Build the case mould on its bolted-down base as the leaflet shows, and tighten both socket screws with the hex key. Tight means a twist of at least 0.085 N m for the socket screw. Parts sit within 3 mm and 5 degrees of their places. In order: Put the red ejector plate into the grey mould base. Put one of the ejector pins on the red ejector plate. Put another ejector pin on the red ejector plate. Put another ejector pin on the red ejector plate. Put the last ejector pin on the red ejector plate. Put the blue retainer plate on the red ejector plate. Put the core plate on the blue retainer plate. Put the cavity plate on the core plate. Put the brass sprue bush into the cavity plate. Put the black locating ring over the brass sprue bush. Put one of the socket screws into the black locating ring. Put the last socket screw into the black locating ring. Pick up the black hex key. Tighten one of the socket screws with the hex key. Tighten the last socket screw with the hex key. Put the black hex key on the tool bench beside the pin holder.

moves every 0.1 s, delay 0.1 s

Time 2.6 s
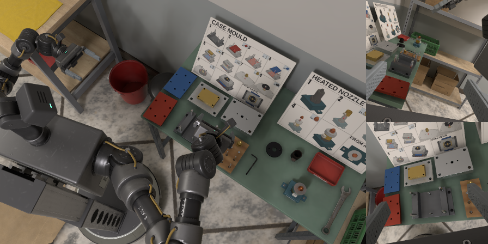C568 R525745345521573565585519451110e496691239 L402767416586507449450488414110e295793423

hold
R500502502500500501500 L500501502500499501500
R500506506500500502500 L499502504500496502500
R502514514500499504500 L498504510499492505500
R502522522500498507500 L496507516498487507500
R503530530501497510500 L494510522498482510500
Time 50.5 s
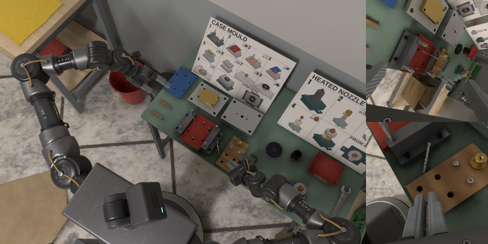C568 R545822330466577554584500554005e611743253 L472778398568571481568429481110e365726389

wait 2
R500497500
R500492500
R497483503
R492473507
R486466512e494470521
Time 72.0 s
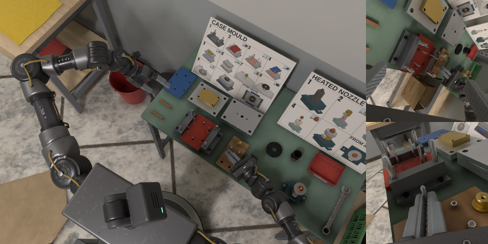C568 R543823344443529577581500559005e603784234 L472778398568571481568429481110e365726389

hold
R499502497
hold
R501502498
hold
R502502499
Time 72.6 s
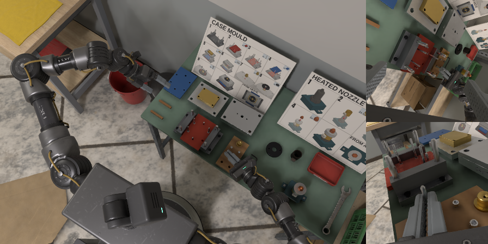C568 R542823343443529577581501559005e603784233 L472778398568571481568429481110e365726389

R503502499
hold
R502502500
R502502501
R501500502
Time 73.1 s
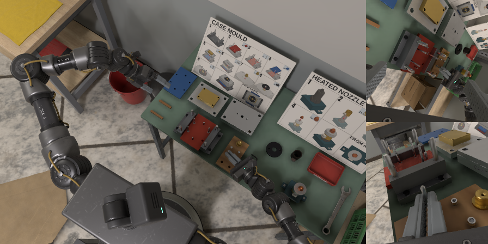C568 R543824343443530577581501559005e603783233 L472778398568571481568429481110e365726389

R500499502
R499499502
R499499502
R499500501
R499500500
R499501500
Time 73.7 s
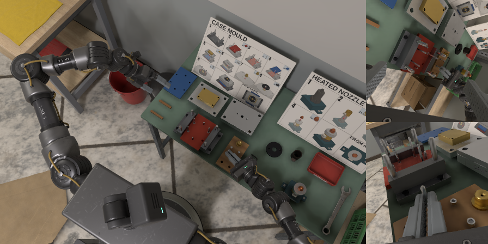C568 R543824343443530577580501559005e603783234 L473778398568571481568429481110e365726389

R498502500
hold
R499502500
hold
hold
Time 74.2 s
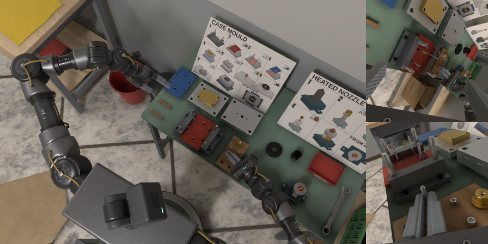C568 R543824343443530577581501559005e603784233 L473778398568571481568429481110e365726389

hold
R499502500
R499504500
R499505500
R499505501500500500517
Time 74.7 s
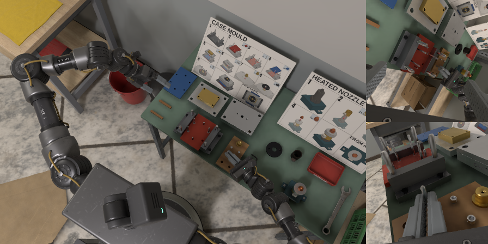C568 R543826343443530577581501559005e603784233 L472778398568571481568429481110e365726389

hold
hold
hold
hold
R500499499498500499500
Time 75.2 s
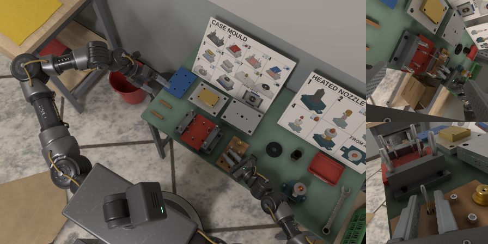C568 R543827344443530577581501559022e603785234 L472778398568571481568429481110e365726389

R500499500495501497500
R499497501491501493500
R498495502486501490500
R499493501481502487500
R500493501479503485500
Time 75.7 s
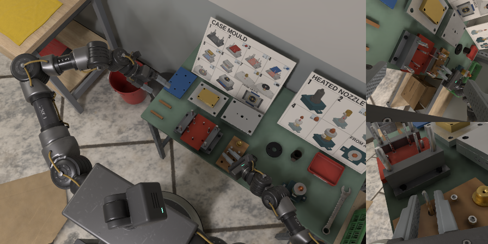C568 R542825344449547572582501558022e605781237 L472778398568571481568429481110e365726389

R501493501480503485500
R501494501483502488500
R501495500488501491500
R501497499492501494500
hold
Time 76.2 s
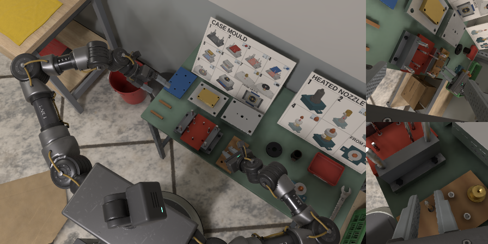C568 R542822344464575556584500554022e607769256 L472778398568571481568429481110e365726389

hold
R500500500
hold
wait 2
R500500500500500500478
hold
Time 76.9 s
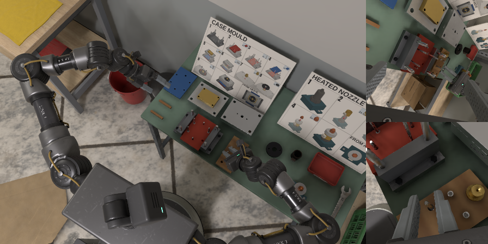C568 R543822344465576554584500554022e607767259 L472778398568571481568429481110e365726389

hold
hold
hold
hold
R500497500e501494501
R500492500
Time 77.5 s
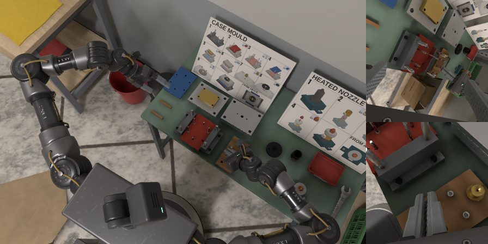C568 R542822344465576554584500554004e607767259 L472778398568571481568429481110e365726389

R499484500
R497475501
R489472506
R476474514
R465482521
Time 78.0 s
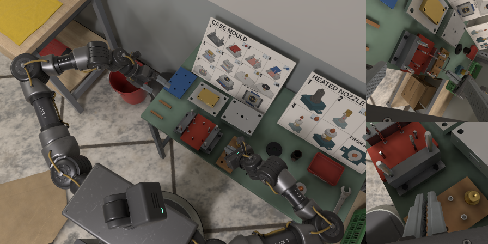C568 R541813345465576555584500554004e607761263 L473778398568571481568429481110e365726389

R459491525
R457498526
R458501524
R467505518
R481512510
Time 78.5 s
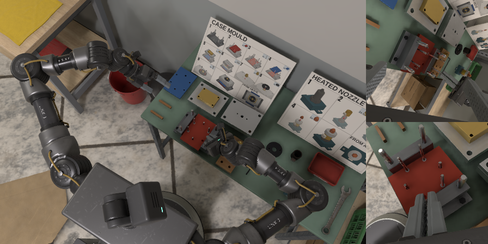C568 R521809357465577554584500554004e597759288 L472778398568571481568429481110e365726389

R493516504500500500500
R498514501e498508500
R500509500
R500504500
hold
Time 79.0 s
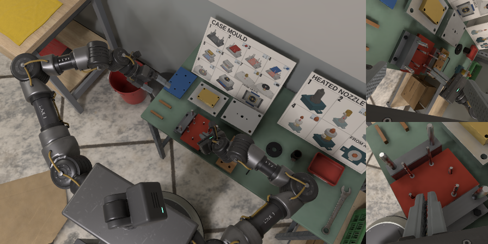C568 R516815360465577554584500554004e593763292 L473778398568571481568429481110e365725389

hold
hold
R501502499
R501504499
R500505500
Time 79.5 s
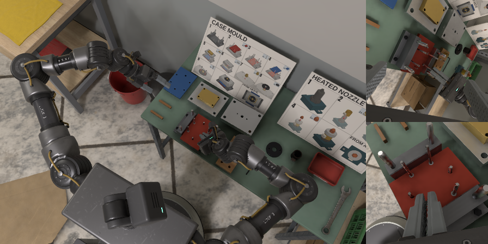C568 R516816360465577554584500554004e593764292 L472778398568571481568429481110e365725389

R500504500
R500503500
hold
hold
R500500499
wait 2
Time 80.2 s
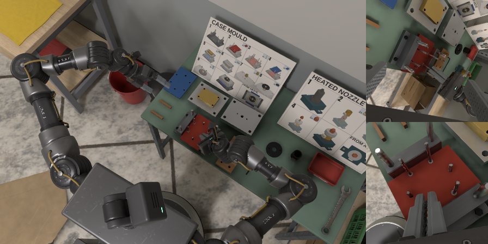C568 R516817360465577554584500554004e593765291 L472778398568571481568429481110e365725389

R500500500
R500501500 L501502502501500501500
R500502500 L502506505504500501500
R500502500500500500511 L506514511509500503500
L509523518515500505500
R501498499 L513530524520500507500
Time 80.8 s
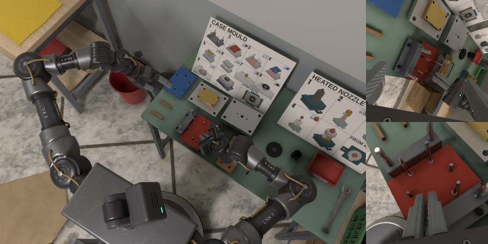C568 R516818360465577554584500554006e593766291 L474781400567573485570432477110e367725390

R502492497 L515535529524500508500
R509485497499503500500 L516537532526500509500
R519479499498509500500 L516537533527500509500e537503511
R532478503497516500540 L516536533527500509500
R543480507496523499540 L516536532527500509500
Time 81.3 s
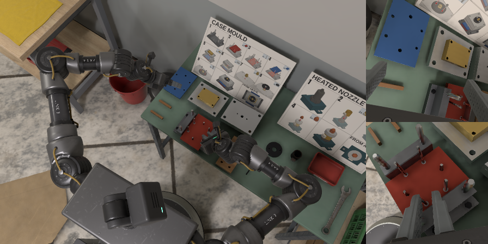C568 R520812359468577555587501549015e595760291 L481798415555581517577457453110e383726396

R549482509495527499540 L516536532527499509500
R551483510494528499540e502463502 L516535532526499508500
R551483510494528499540e500455503 L514535528522500507500
R552482509494528499540e498448501 L510534521516500505500
R549482508495527499533e494448502 L506528513510500502500
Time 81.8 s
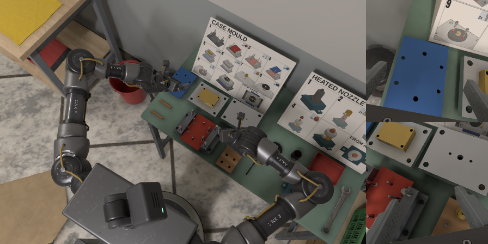C568 R547802364497583556600503501084e597743290 L490818433543572554581496442110e403736400

R544484506495525499500e491454503 L503522506
R535487505496520499500e490463504 L502512503
R523492503497513499500e493477503
R513496501498507499500e495486502 L500501500
R506498500e496489501
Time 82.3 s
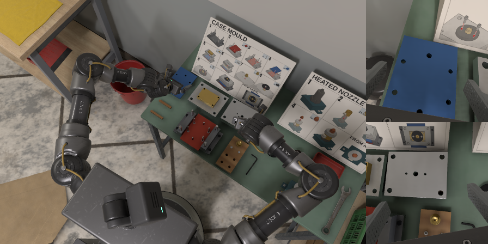C568 R564796366516587548595501467110e594723291 L491826435542569558581500442110e408743400

hold
hold
hold
hold
L500502500
L501506501
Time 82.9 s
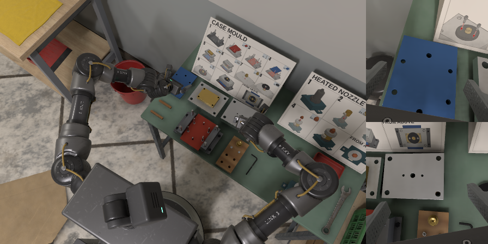C568 R566795366517587546594500465110e593720291 L492826435542569558581500442110e408743400

L501510502
L502513503
L502512502
L501508501500500500460
L501503500500500500460
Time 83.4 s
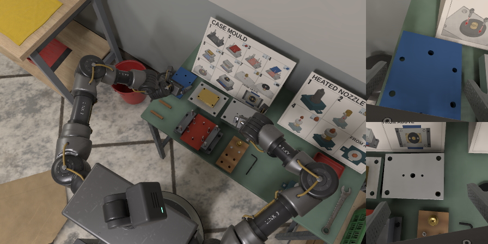C568 R566796366517587546594500465110e593720291 L492831436542569558581500442110e409746400

L500501500500500500460
L500500500500500500460
L500499500500500500490
L500494499500500500490
L501486497500500500490e501488501
